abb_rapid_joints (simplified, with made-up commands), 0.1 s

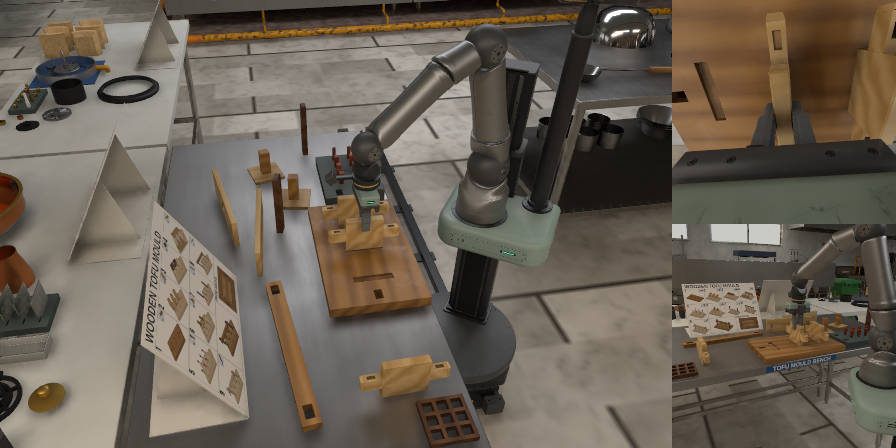R joints 17 11 -19 118 4 52 16, 384 -229 109, 0 0 -100, -81 -59 0, 18. Torso joints 426. Base. Camera 1421 211 969, -71 -36 -61, -45 90 -1
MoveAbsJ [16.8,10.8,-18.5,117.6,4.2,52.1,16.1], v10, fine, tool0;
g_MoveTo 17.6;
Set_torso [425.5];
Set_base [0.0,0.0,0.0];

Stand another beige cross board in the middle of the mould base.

MoveAbsJ [16.9,11.1,-18.5,117.9,4.3,51.5,16.0], v30, fine, tool0;
g_MoveTo 0.0;
Set_base [-0.1,0.0,0.0];
